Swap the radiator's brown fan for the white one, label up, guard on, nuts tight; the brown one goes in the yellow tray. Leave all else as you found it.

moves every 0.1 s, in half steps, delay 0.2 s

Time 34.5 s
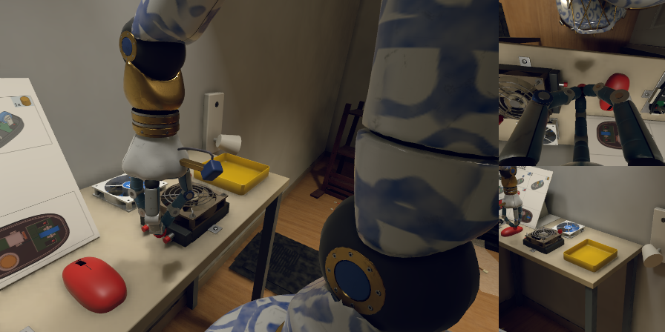C522 R471568338500600501414500448007t500490644i512505645m489504644e521452306

R501544498e479512534
R500524500t500505498e492506523
R503520499t500499500i495499497m505499497
Rt500491503i503503501m496504501
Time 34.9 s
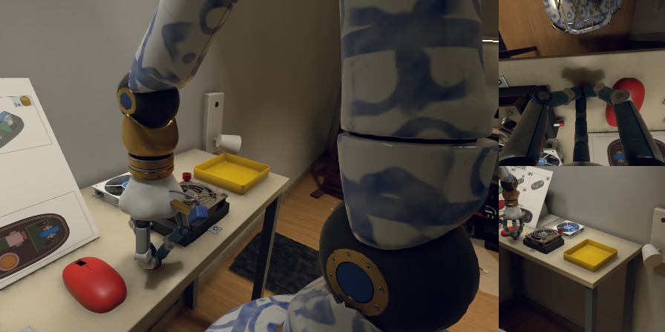C522 R470579337500600500411500454007t500491643i511505644m489505644e517454312

Rt500486504i508506503m491507503
Rt500484505i509507504m490508504
Rt500482506i511508505m491507503
Rt500486504m497502500
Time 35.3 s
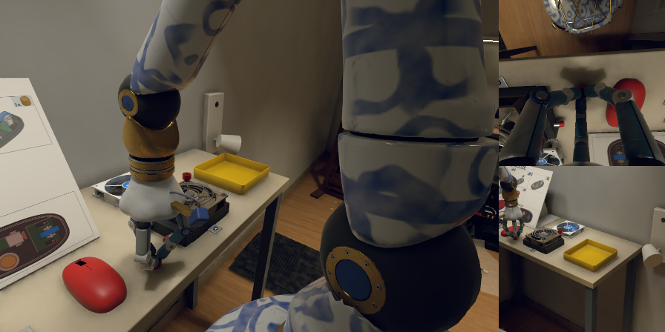C522 R471579337499600500411500454013t500489642i513506643m484509645e516454313

Rt500498501i502501500
Rt500503500
Rt500505499i499499499
hold
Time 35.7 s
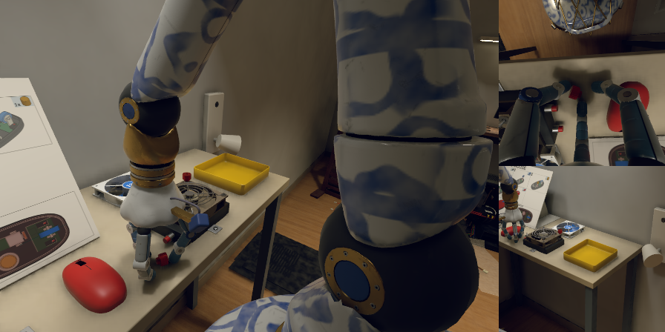C522 R471581337500600500411500454035t500473648i522513647m479512646e516455314

hold
hold
hold
R499500502
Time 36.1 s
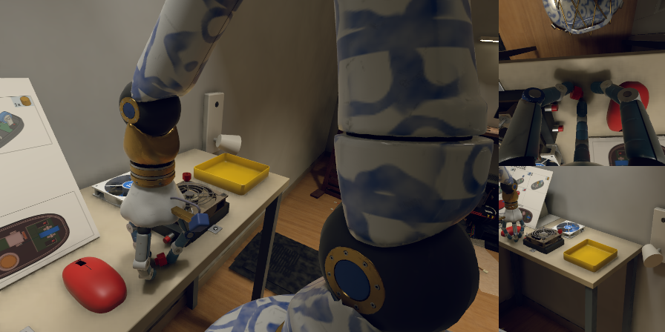C522 R471581337500600500411500454032t500476647i521512646m480512646e516455314

hold
hold
R500498500
R498496499
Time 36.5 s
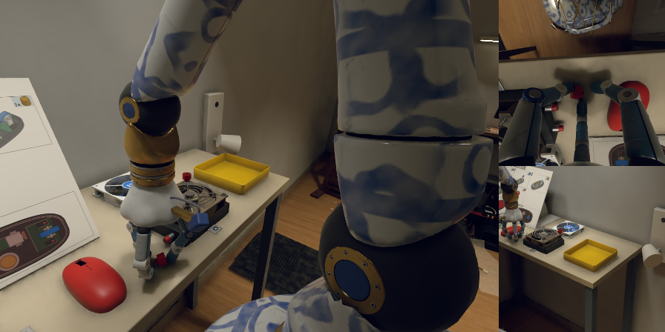C522 R471581338500600500411500454032t500476647i521512646m480512646e516455314

R496496498
R496496498
R496496498
R495496497
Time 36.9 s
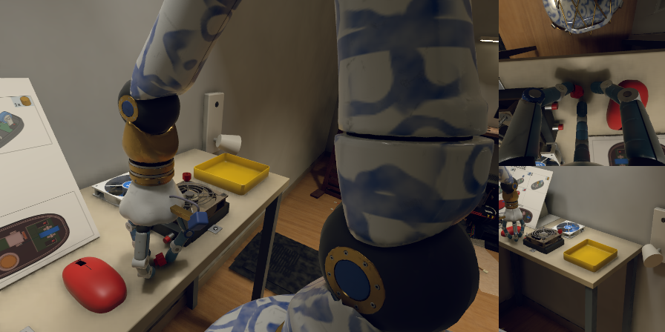C522 R470580337500600500411500454032t500476647i521512646m480512646e516454313

R494496499
R496496500
R496494498
R495494497
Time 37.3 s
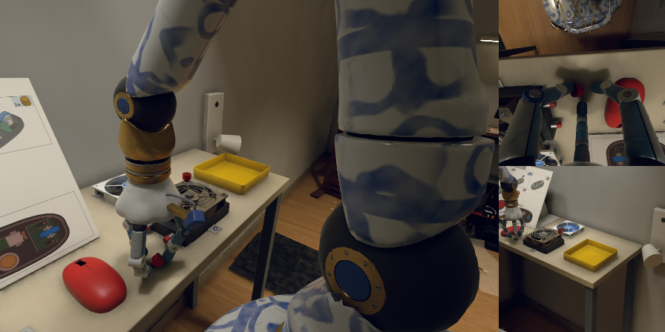C522 R469580337500600500411500454032t500476647i521512646m480512646e516454313

R495496497
R496496498
R496496498
hold
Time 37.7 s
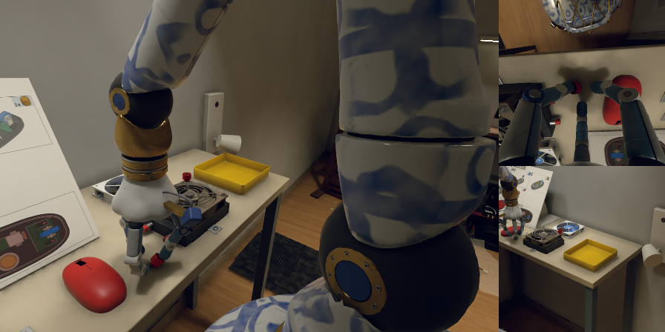C522 R468579337500600500411500454032t500476647i521512646m480512646e516454313

hold
hold
R498498499
R495498497
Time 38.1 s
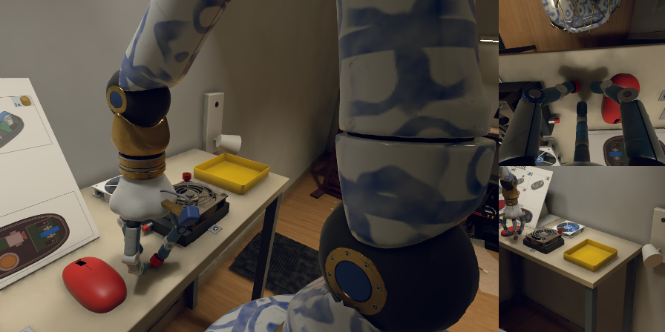C522 R468578336500600500411500454032t500476647i521512646m480512646e516454312

R493498497
R493498497
R495498497
R495498496
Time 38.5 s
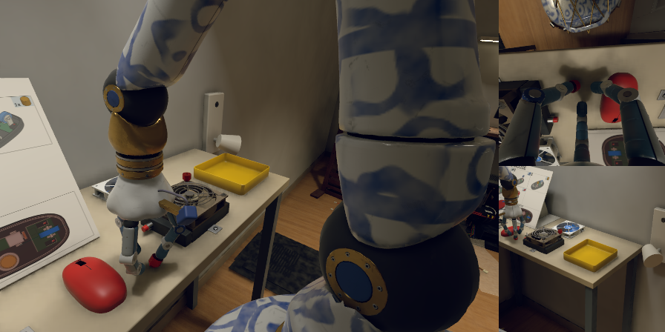C522 R467578336500600500411500454032t500476647i521512646m480512646e516454312

R494496495
R493496497
hold
hold
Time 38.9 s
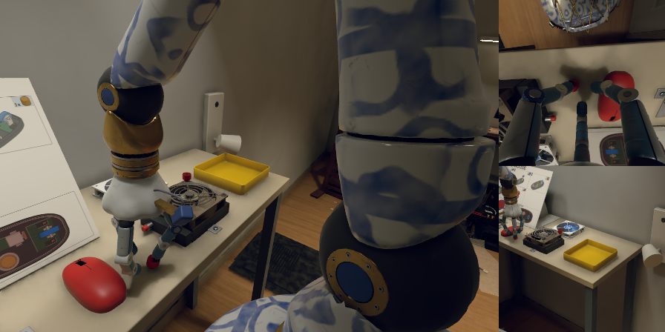C522 R465577335500600500411500454032t500476647i521512646m480512646e515454312

hold
R500482500
R500458500500506500500
R501434503502532501500
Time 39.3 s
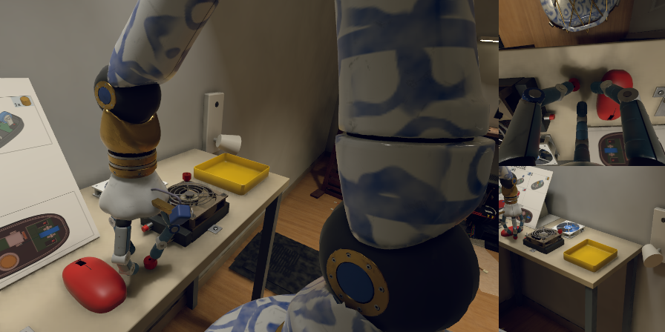C522 R465577335500600500411500454032t500476647i521512646m480512646e516454311

R501420512500564500500
R502434528500590500500
R503460541500608500500
R503480550498614499500
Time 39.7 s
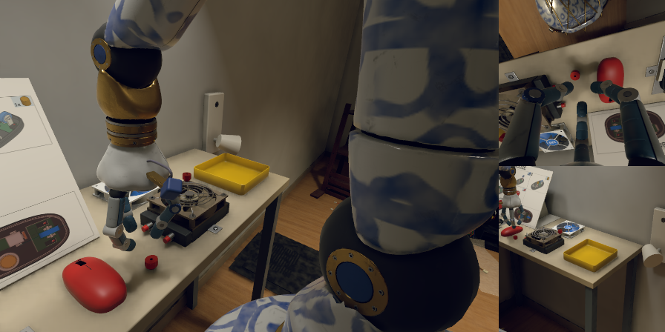C522 R465562336499600500401499485032t500476647i521512646m479512646e523451303

R505490555498614499500
R507496556500614500500
R507500556502614501500
R506500558502616501500
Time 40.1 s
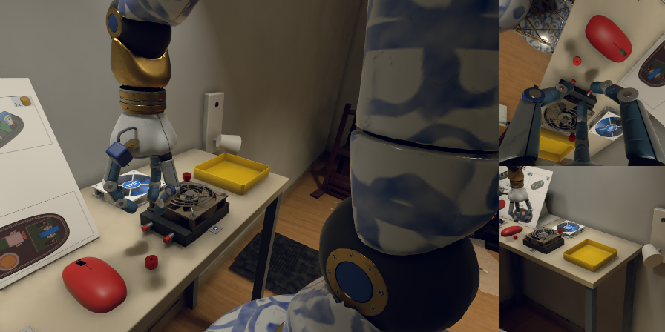C522 R466558347500600500423500564032t500476647i521512646m479512646e521452307

R506500558502616501500
R505500555502616501500
R505500555502614501500
R505500555500614500500
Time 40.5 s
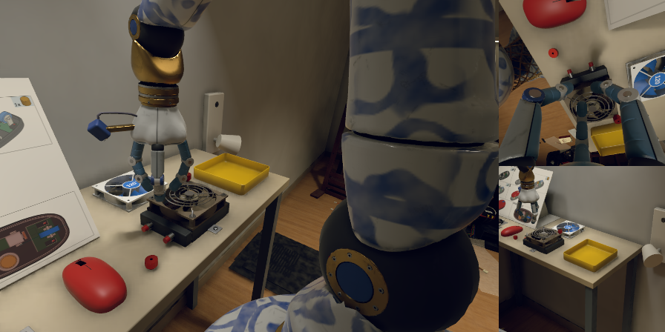C522 R468558360500600500500500600032t500476647i521512646m479512646e518454312

R506500558502614501500
R507500556502614501500e487512527
R507500556502616501500
R504500557502616501500
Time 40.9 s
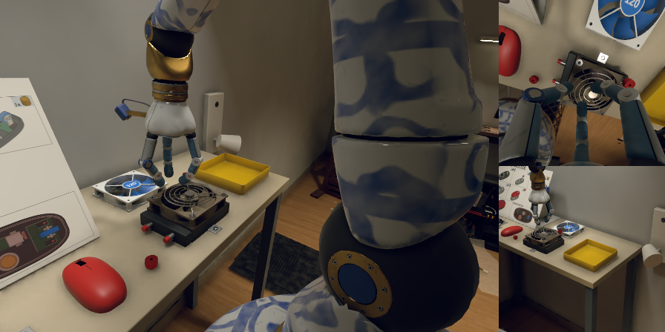C522 R469558372500600500575500566032t500476647i521512646m479512646e514456318

R505500555502614501500
R507500556503612499500
R505502551503604499500
R503508537500580500500
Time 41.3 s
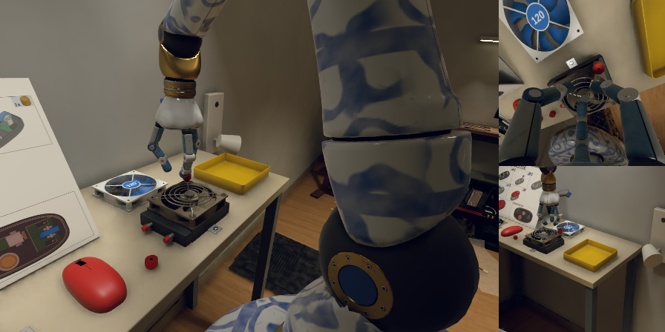C522 R470558385499600500599501484032t500476647i521512646m479512646e509460324

R501512525500552500500
R502512514502524501500
R500510504
hold
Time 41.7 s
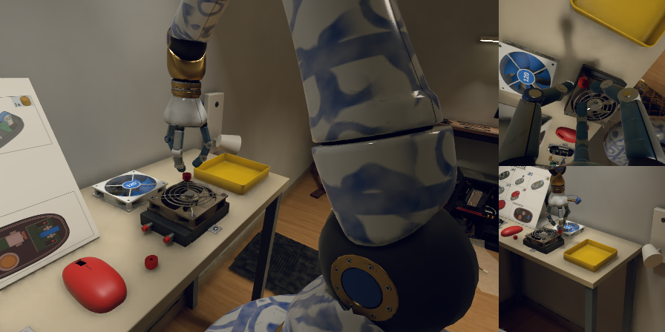C522 R471560392500600499578500437032t500476647i521512646m479512646e505462327

R501502498500500500500
hold
hold
hold
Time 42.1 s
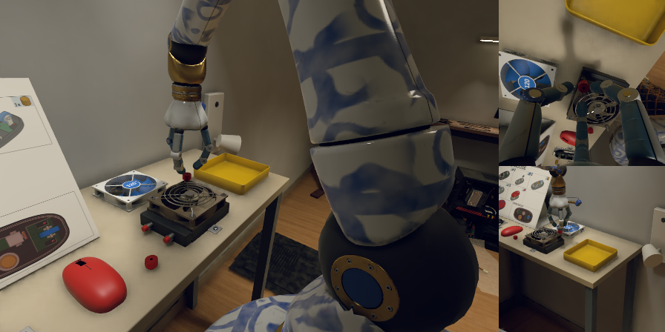C522 R471561392500600500577500436032t500476647i521512646m479512646e505462327

R503514499500502500500
R505528498500506500500
R503526499
R500516500t500503500i498499500m502499500
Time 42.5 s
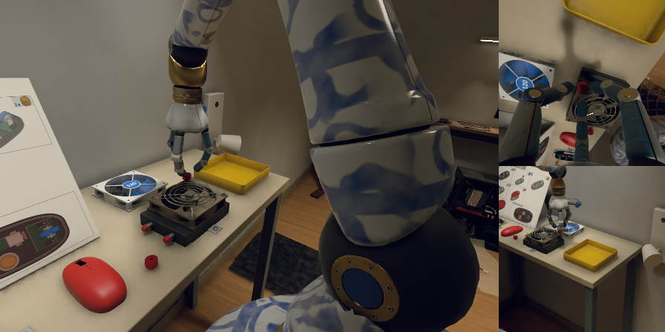C522 R472564392500600500576500434032t500476647i521512646m479512646e504463328

R500508500t500509500i493496500m506496500
R501504498t500506500i494497500m505497500
R501502498t500505498i494497498m506496498
Rt500509495i488493494m512493494
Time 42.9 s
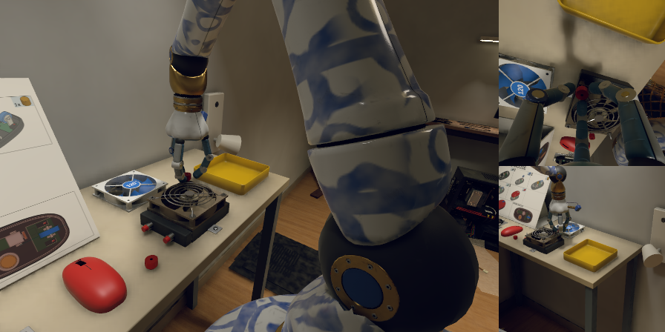C522 R472566392500600500575500434021t500483647i516509647m483510646e504464328

Rt500513493i485491491m515491491
Rt500510496i489494494m510494495
Rt500509496
R500498500
Ri490494495
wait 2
R500498500500452500500e514496507
R500498500500402500500
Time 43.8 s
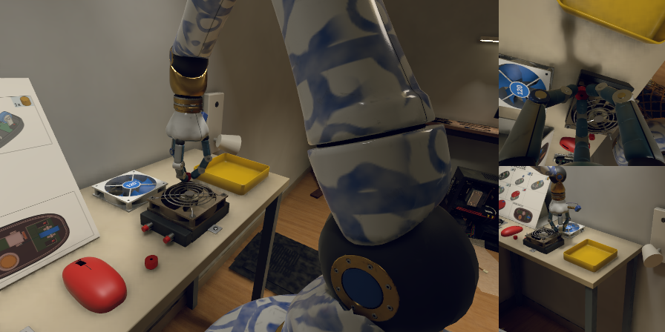C522 R472567392500600500575500434015t500485646i513508645m487507645e504464328

R500498500500382500500i489493494
R499498497500380500500t500511495i487491493m513493493
R499498497500382500500t500512494i486490491m514492491
R500498500498382499500t500513494i484490490m515491491
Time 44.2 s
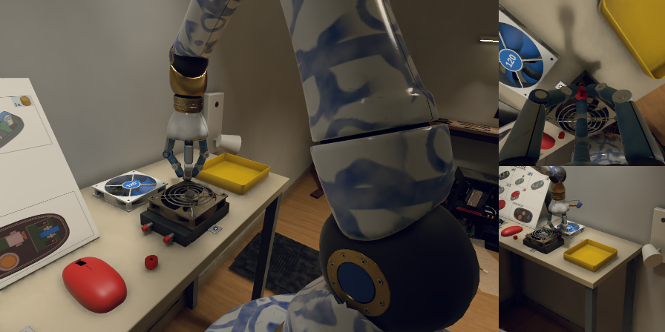C522 R472567392500600500600500497015t500485646i513508645m487507645e508463331

R500498500498382499500e522502515
R498498499500380500500t500512494
R498498499500382500500
R498498499500382500500
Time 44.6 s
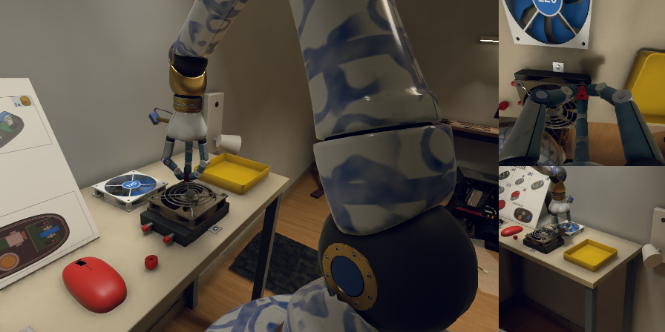C522 R472567392500600500565500576014t500485646i513508645m488507645e512463334

R500498500498380499500
R499498497498382499500e525504518
R498498499500380500500
R498498499500380500500i486490491m517491490
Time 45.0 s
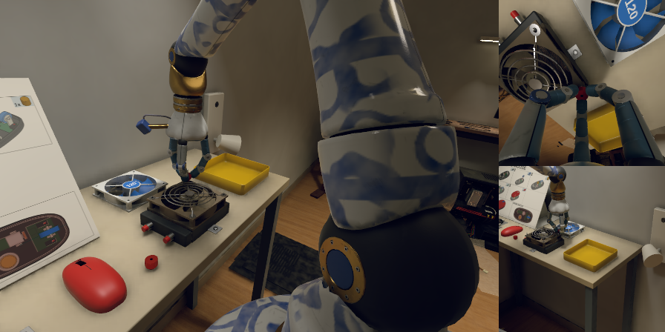C522 R472567392500600500481500598014t500485646i513508645m487507645e516464337

R498498499498382499500
R498498499498382499500
R498498499500382500500
R498498499500380500500e526508519
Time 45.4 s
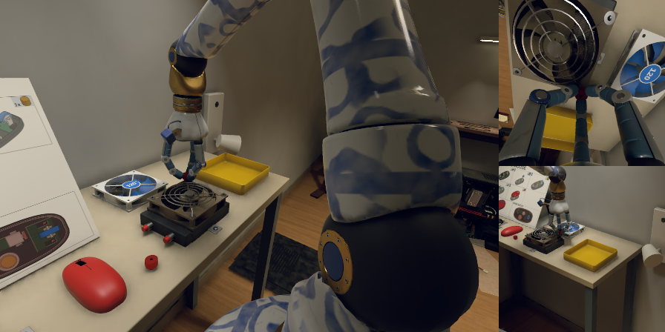C522 R472567392500600500412500547014t500485646i512507645m487507645e521465340

R498498499500380500500
R498498499500382500500
R498498499500382500500
R498498499498380499500
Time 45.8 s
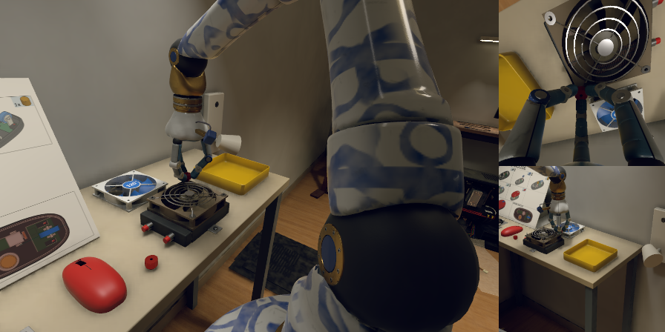C522 R472566392500600500408500460014t500484646i513507645m487506645e526467344

R498498499500380500500e527518526
R496498498500382500500
R496498498500382500500
R496498498500390500500t500511495i488494493m511494493
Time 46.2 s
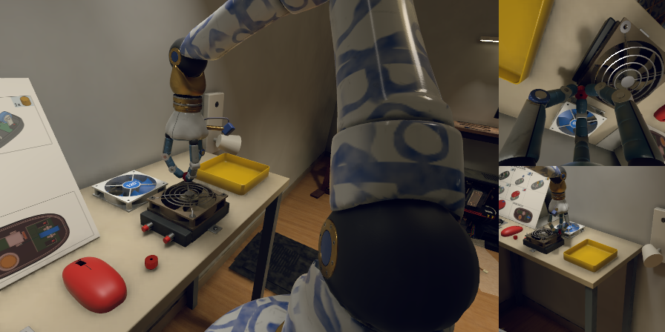C522 R472566392500600500474500403014t500484646i514506645m488507645e532470349

R498498499500432500500t500504498i495498498m503497498
R497496501500476500500t500499500i499500500m499500500
R496496498500496500500t500498500i500500499m498500500
R498498499t500498500i500500499m498500500
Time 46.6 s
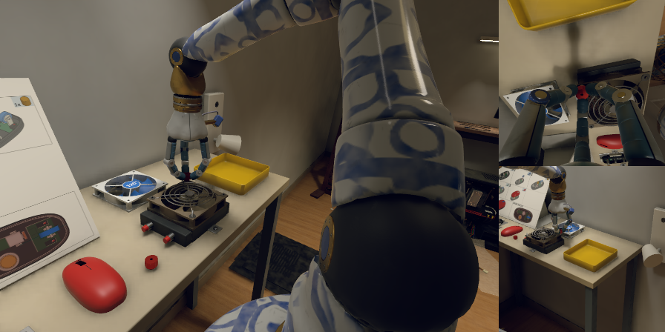C522 R472566392500600500537500407015t500484646i515507646m488508645e535473352

Rt500497500i500500499m497501500
Rm498501500
hold
Ri499500499
hold
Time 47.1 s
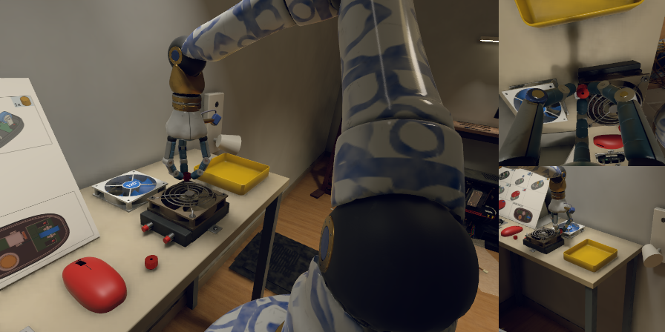C522 R472566392500600500537500407022t500480646i518509646m485509645e535473352

R500502500
Ri499499499
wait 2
R500498500500550500500e494494493
R502498501500600500500
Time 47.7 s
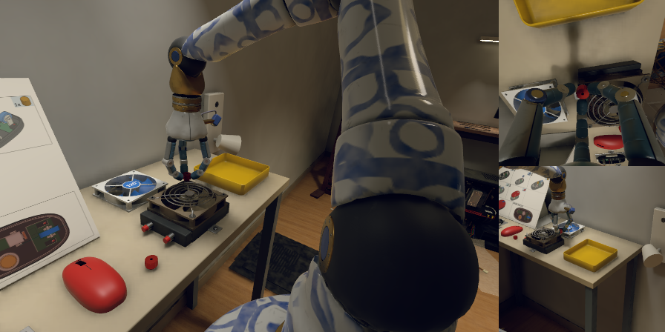C522 R472566392500600500537500407022t500480646i517509645m485509645e535473352

R502498501500618500500
R502498501500618500500i500501501m498501501
R500500500502618501500t500499500i501502501m497501501
R500500500502620501500i501502501m497502501
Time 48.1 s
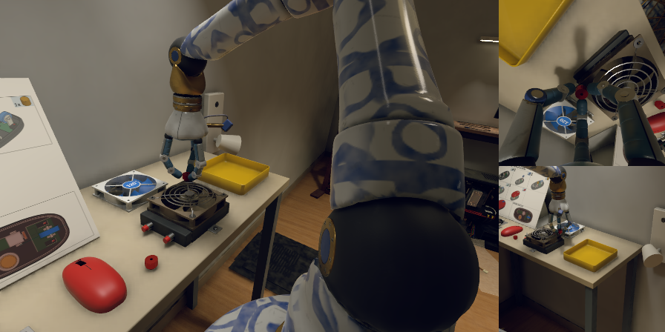C522 R472566392500600500458500409022t500480646i517508645m485509645e530469347

R502498501500618500500
R502498501500618500500i501501501e481492484
R500500500500620500500
R500500500500620500500m499500501
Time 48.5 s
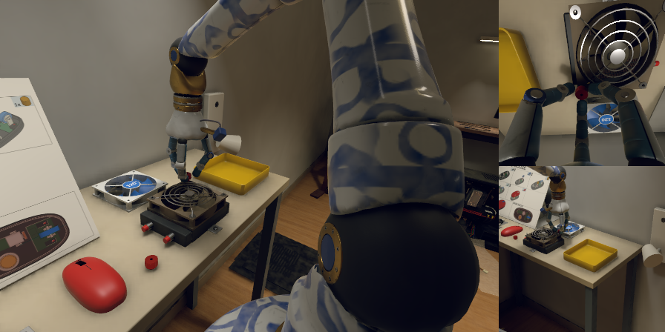C522 R472566392500600500403500475026t500479646i518510646m482511646e524466342

R500500500500618500500
R502500501502618501500
R502498501502618501500
R500498500500618500500
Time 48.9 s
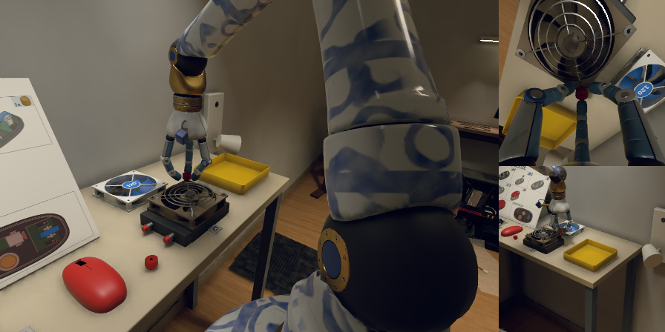C522 R472566392500600500420500561027t500479646i519511647m481511647e519464339

R500500500500620500500e485496489
R500500500502620501500
R502500501502618501500
R501500498502618501500
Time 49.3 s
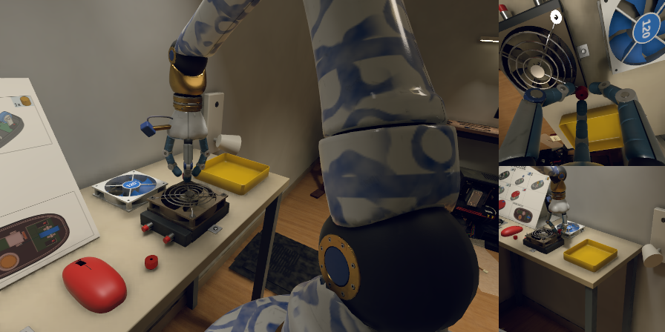C522 R472566392500600500497500600027t500479646i519511647m481511647e515464336

R500500500500618500500
R500500500500618500500
R500502500502620501500e487500490
R501502498502618501500t500502501i497499500m503498500
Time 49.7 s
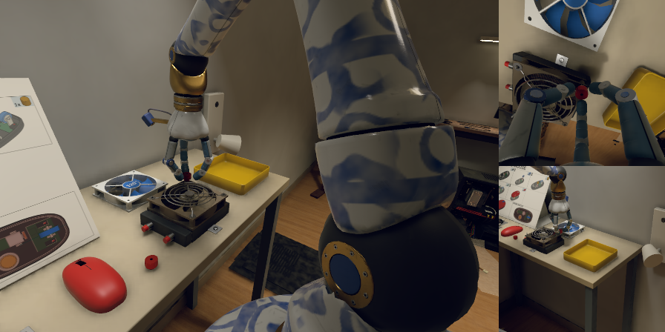C522 R472566392500600500577500564027t500479646i519511647m481511647e510463333

R502502501502618501500t500504501i495497500m505497500
R500500500500610500500t500504500m505497500
R500500500500568500500t500506500i495497500m505497500
R502500501500524500500t500503499i498499499m503498499
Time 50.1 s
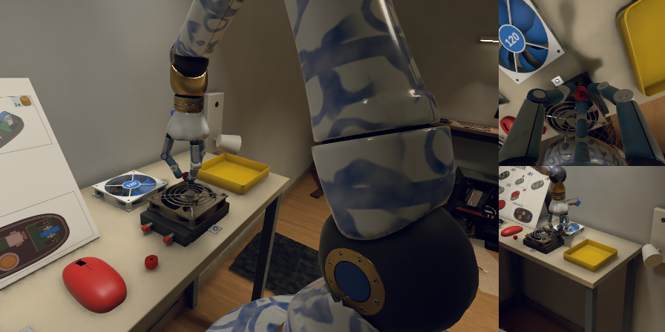C522 R472567392500600500599500483019t500482647i515509647m485508647e507463330

Rt500506497i493496496m508496496
Rt500510494i488493492m512493492
R500500500500492500500t500511494i487493492m513492491
R500498500500450500500i488494493m513493492
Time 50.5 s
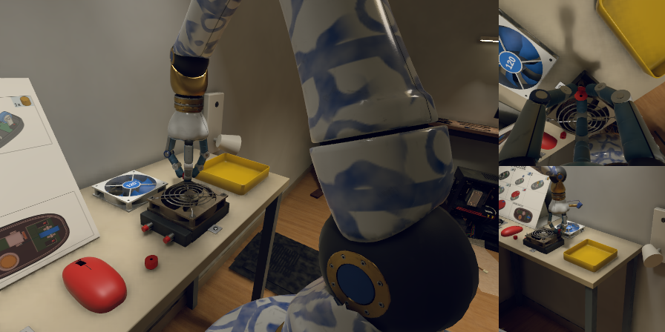C522 R472567392500600500596500472015t500484646i513507646m487507647e506464330

R500498500500406500500i489494494
R500498500500384500500
R501498498500382500500m512493493
R501498498500382500500e524498514
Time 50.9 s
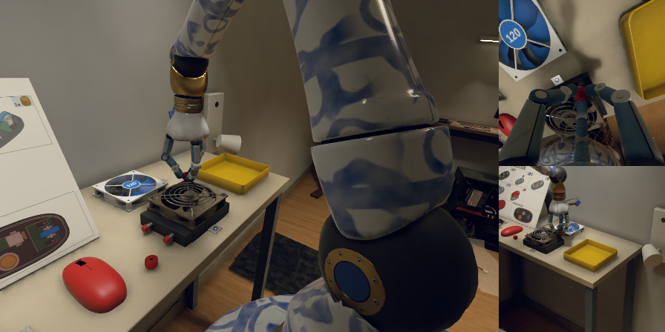C522 R472567392500600500595500530014t500484646i513507646m487508646e509463332

R501498498500380500500
R501498498498382499500
R501498498499382497500
R502498501500380500500
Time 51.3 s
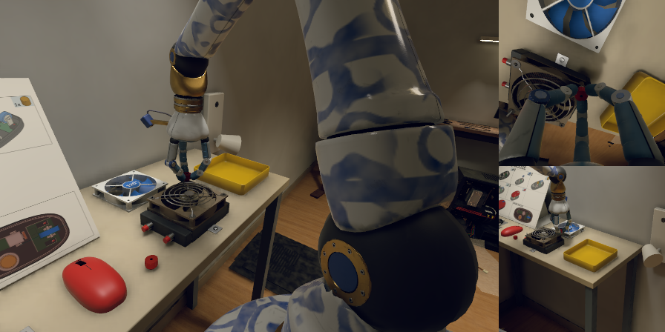C522 R472567392500600500536500593014t500484646i513507646m488508646e513463335

R503498499500382500500
R503498499498382499500i487495494m512492493e525504518
R500498500498380499500
R502498501498380499500
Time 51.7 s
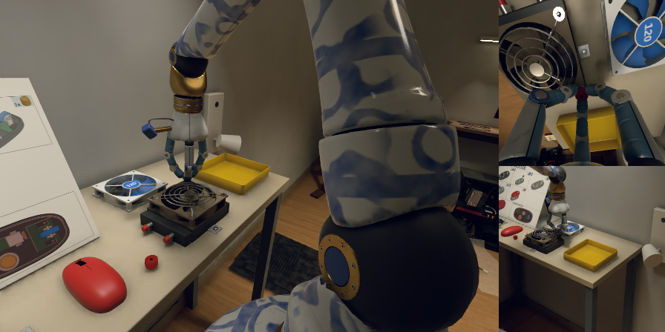C522 R472567392500600500450500587014t500485646i513507646m487508646e517464337

R500498500500380500500
R500498500500380500500
R500498500501382498500e526510519
R500498500501382498500
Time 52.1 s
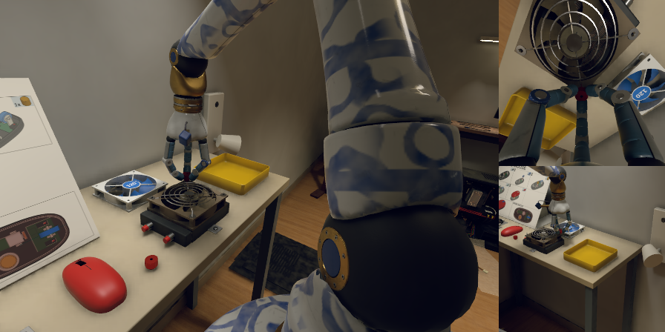C522 R472567392500600500401499515014t500485646i512508646m487508646e522465341

R499498502500382500500
R499498502500380500500
R499498502500382500500
R497498501500382500500
